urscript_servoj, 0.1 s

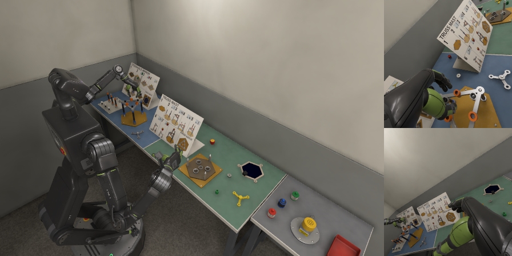R joints -14 39 73 122 -66 91 -132, 277 -381 376, 23 92 -31, 97 -25 0, 96, tips 15 -12 123, 21 106 124, 4 106 125, -13 107 122, -28 104 102. L joints 60 44 -24 62 74 -92 -35, 574 373 224, -12 -6 -99, -76 65 5, 34, tips 15 -22 124, 24 -71 125, 6 -72 125, -10 -40 66, -21 -39 60. Torso joints 440. Base. Camera -196 -995 1141, 57 54 -63, 71 -70 4
servoj([-0.2501, 0.6808, 1.2685, 2.1311, -1.1584, 1.5849, -2.3099]) # right
rq_move(0) # right
set_thumb([0.015, -0.012, 0.123]) # right
set_index([0.021, 0.106, 0.124]) # right
set_middle([0.004, 0.106, 0.125]) # right
set_ring([-0.013, 0.107, 0.122]) # right
set_little([-0.028, 0.104, 0.102]) # right
servoj([1.0504, 0.7616, -0.4238, 1.0848, 1.2969, -1.5972, -0.6172]) # left
rq_move(164) # left
set_thumb([0.015, -0.022, 0.124]) # left
set_index([0.024, -0.071, 0.125]) # left
set_middle([0.006, -0.072, 0.125]) # left
set_ring([-0.010, -0.040, 0.066]) # left
set_little([-0.021, -0.039, 0.060]) # left
set_torso([0.440])
set_base([0.000, 0.000, 0.0000])

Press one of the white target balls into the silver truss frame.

servoj([0.9520, 0.8556, -0.3407, 1.1632, 1.3171, -1.5650, -0.4041]) # left
set_middle([0.006, -0.071, 0.124]) # left
set_little([-0.021, -0.040, 0.059]) # left
set_base([0.000, 0.000, -0.0002])
